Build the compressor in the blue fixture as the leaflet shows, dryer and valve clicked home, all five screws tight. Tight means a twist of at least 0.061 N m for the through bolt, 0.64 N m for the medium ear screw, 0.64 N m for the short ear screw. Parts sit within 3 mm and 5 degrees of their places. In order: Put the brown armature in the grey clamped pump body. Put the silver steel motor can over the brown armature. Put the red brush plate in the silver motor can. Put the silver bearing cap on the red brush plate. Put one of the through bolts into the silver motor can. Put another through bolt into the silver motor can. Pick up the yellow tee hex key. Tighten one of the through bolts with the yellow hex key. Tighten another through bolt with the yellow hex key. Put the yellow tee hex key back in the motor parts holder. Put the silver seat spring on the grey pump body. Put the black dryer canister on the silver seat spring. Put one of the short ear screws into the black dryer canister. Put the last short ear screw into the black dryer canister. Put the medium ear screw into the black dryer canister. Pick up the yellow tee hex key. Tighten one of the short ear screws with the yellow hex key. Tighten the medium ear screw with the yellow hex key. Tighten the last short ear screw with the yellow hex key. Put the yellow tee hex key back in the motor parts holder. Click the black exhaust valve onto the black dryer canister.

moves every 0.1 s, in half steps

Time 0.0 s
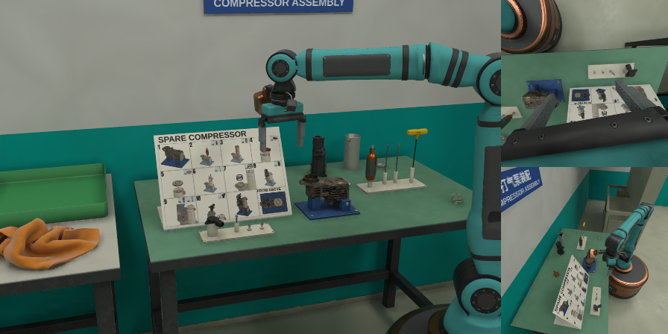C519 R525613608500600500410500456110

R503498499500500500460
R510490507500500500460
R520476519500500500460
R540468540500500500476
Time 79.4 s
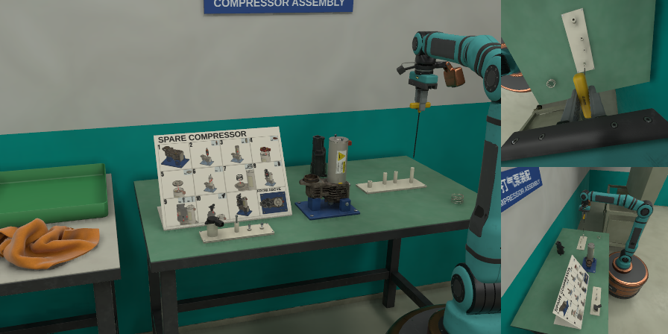C519 R656608715500600501473499596017

R492480492500488500500
R483462487500472500500
R467446478500448500500
R455442470500428500500
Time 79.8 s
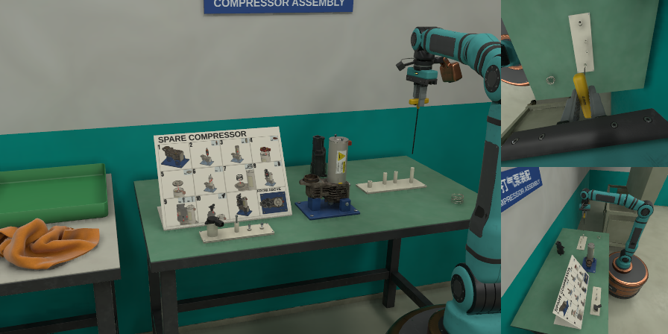C519 R653603714500600501458499591017

R445444465500414500500
R441446462500406500500
R441450462500404500500
R441452461500404500500
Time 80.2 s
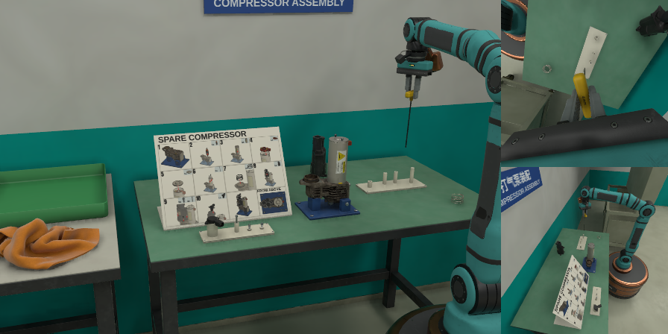C519 R644596708500600501420499560017

R441454461501404502500
R441456460501402502500
R439460461499402503500
R440462459498402501500
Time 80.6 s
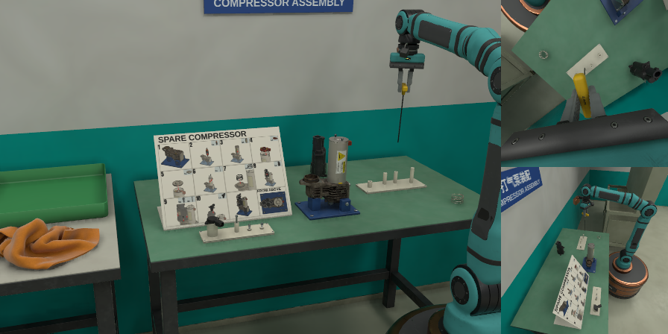C519 R636590703499600501402499518017

R440462460500402500500
R440462461500402500500
R441464461500402500500
R439464460500402502500
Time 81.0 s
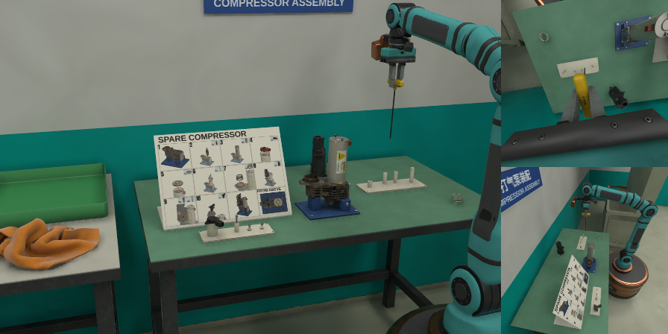C519 R626584697500600500408500460017

R440466459499402502500
R440466460499402502500
R440468461500402500500
R440468462500402500500
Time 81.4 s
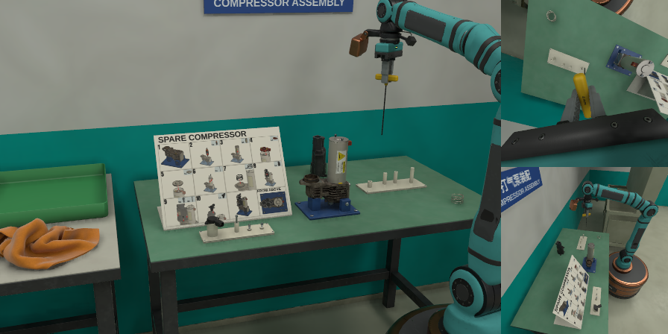C519 R616579691500600500441500419017

R441468461500402500500
R442468461498402501500
R442470461499402503500
R442470462499402503500
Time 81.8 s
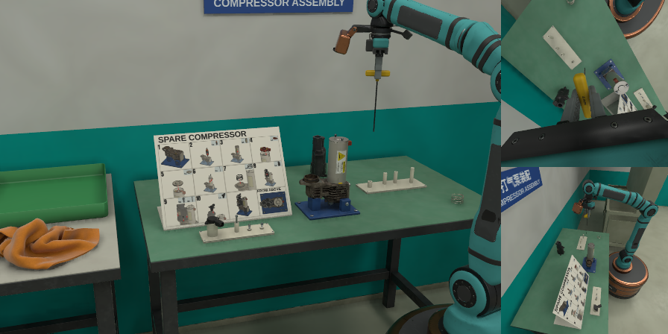C519 R607575685500600500489500401017

R440472460500402502500
R440472460500402500500
R441474460500402500500
R441474462500400500500
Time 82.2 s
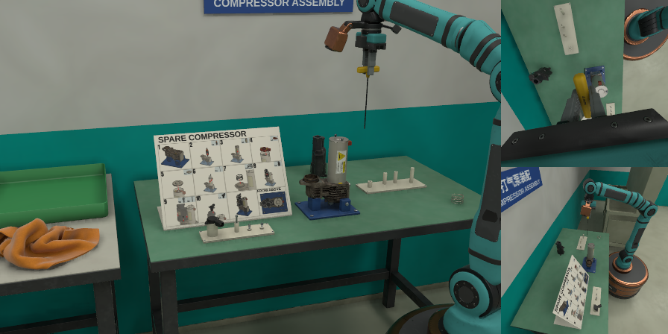C519 R598571680500600500541500409017

R442476461499400502500
R441478462499402502500
R440478459499402502500
R441478461500402500500
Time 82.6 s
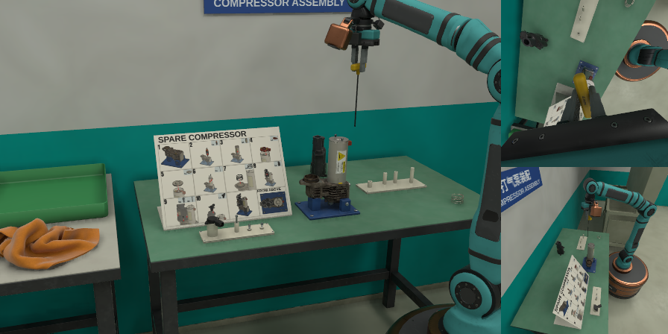C519 R590568675499600500578500437017

R442482460500402500500
R441484461500402500500
R441488461498402501500
R443494463498404501500
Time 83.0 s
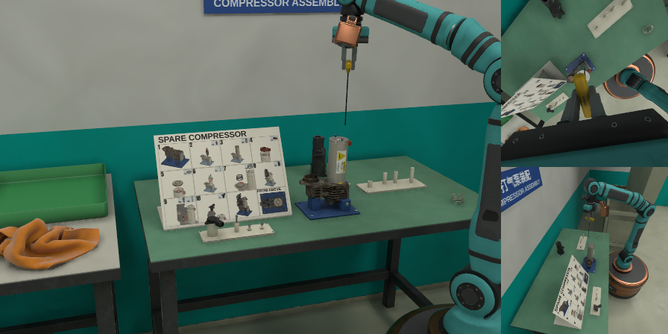C519 R579566668500600499600500491017

R450504467498414500500
R459514473500430500500
R476526482500454500500
R488532488
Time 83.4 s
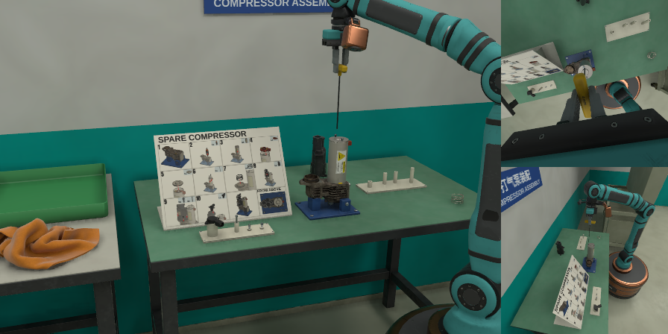C519 R573568664500600499596500527017

R498526493
hold
R501504498
hold
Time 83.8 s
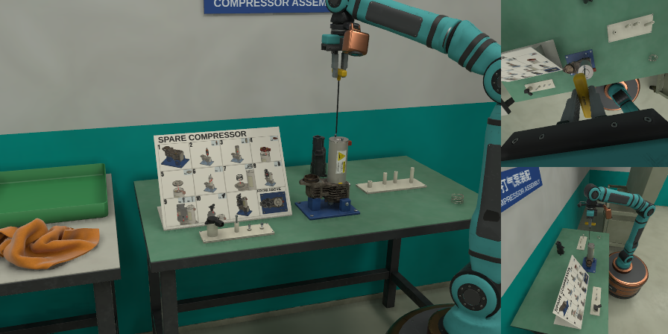C519 R572571664500600499596500529017

hold
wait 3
R504498499
R506498500
hold
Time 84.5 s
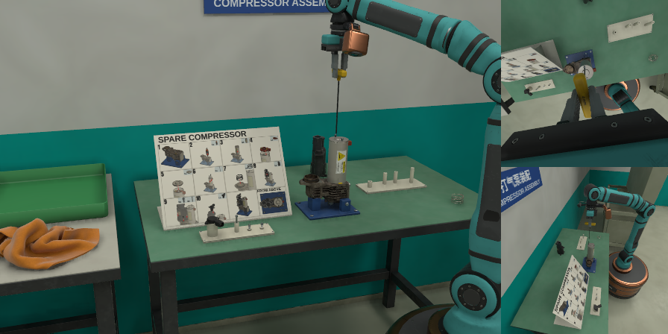C519 R573571664500600499596500529017

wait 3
R501498498
R500500500
hold
hold
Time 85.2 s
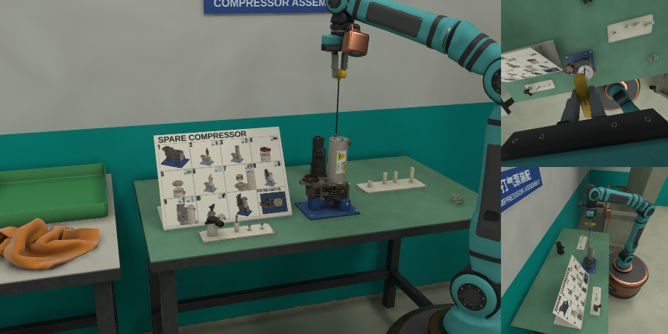C519 R573572664500600499596500529017

R501498498
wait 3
R502502499
R502508499
R502508499
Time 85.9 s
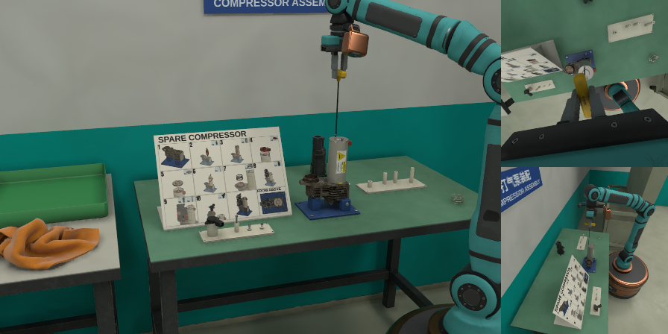C519 R572572664500600499596500529017

hold
hold
hold
R504500499500546500500
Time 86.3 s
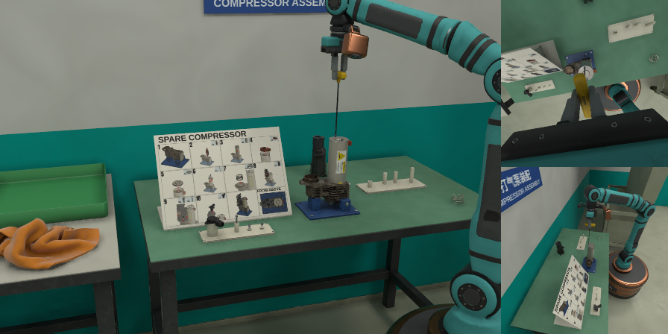C519 R572573664500600499596500529017

R504500499500592500500
R504500499500632500500
R504500499500646500500
R504500500500650500500
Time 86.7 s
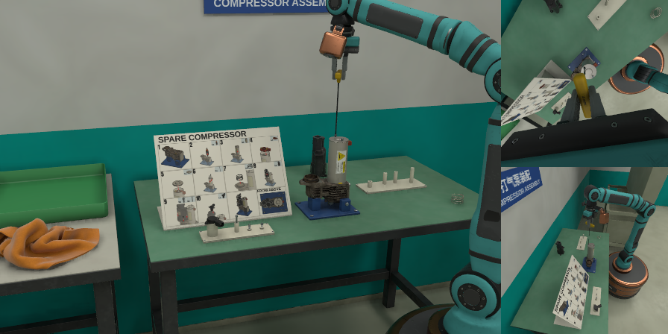C519 R573573664499600499594500465017

R504500499500652500500
R504500498500652500500
R504500499500652500500
R504500498500652500500
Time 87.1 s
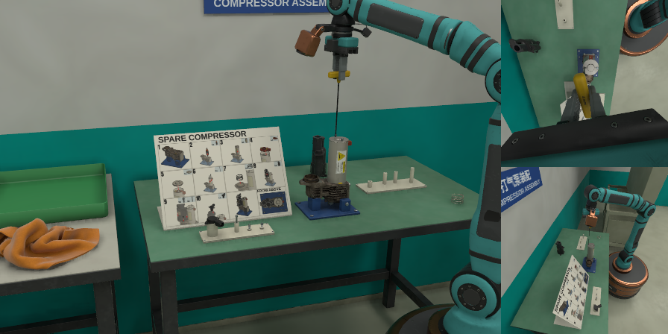C519 R573573664499600500540500408017

R504500497500650500500
R503500497501650498500
R502500498500650498500
R502500498500652498500
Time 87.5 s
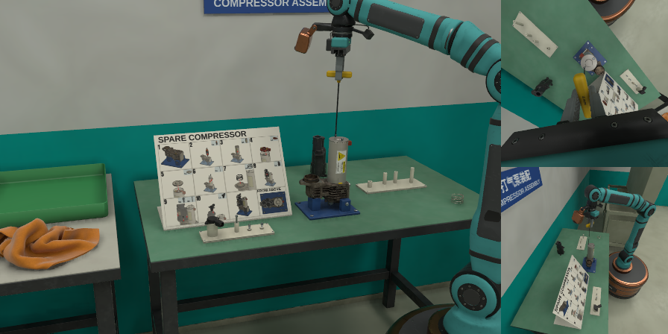C519 R573573664499600500462500408017

R503500497499652498500
R503500496499652498500
R503500497500650497500
R502500497500650497500
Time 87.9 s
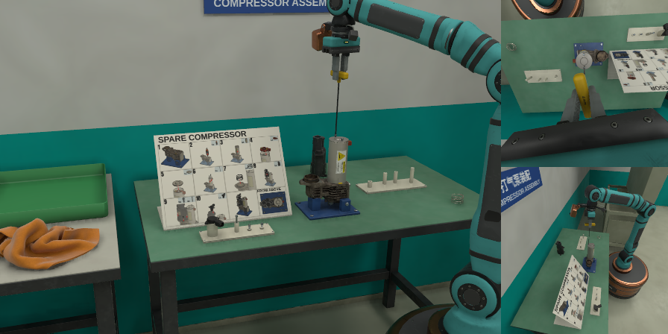C519 R573573664499600501407500464017

R501500498499650497500
R502500499499650498500
R502500498500650498500
R502500498500650498500
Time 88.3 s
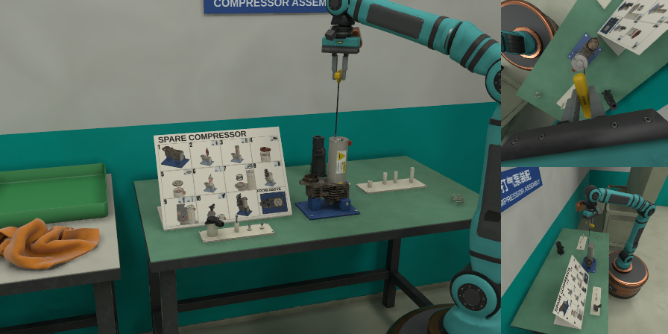C519 R573573664500600501409500542017

R501500497499650498500
R502500499499652498500
R501500499499652499500
R501500498498652499500
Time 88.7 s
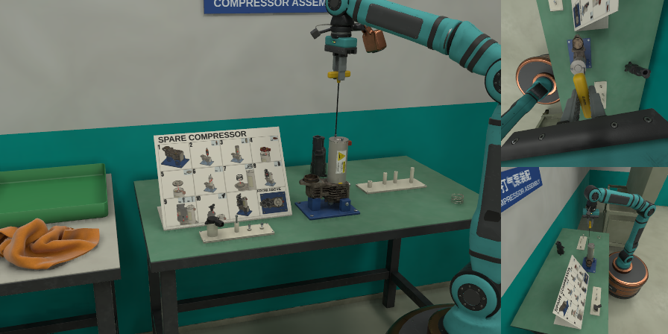C519 R573573664501600500467500595017

R503500499498648499500
R502500499498618500500
R502500498498574500500
hold
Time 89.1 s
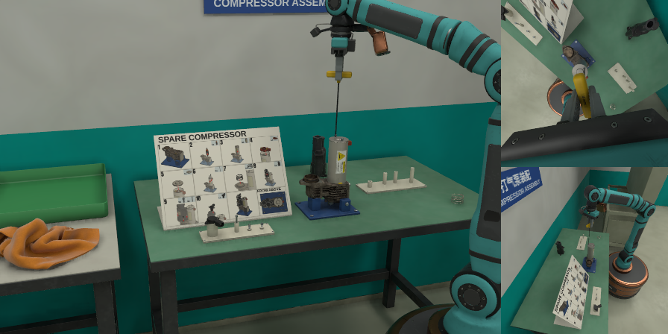C519 R573573664500600500524500597017

hold
hold
hold
R502498499
R502496499
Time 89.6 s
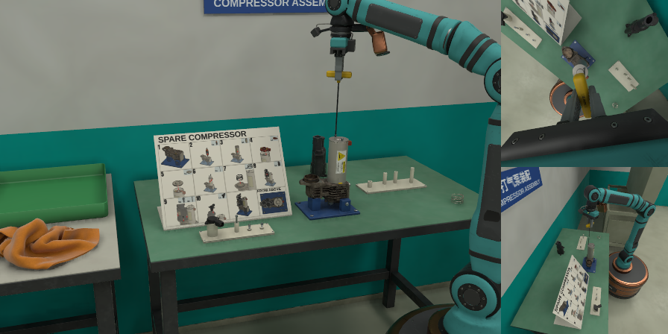C519 R573573664501600500529500596017

R502492501
R502486499500492500500
R502486499500456500500
R501488498500412500500
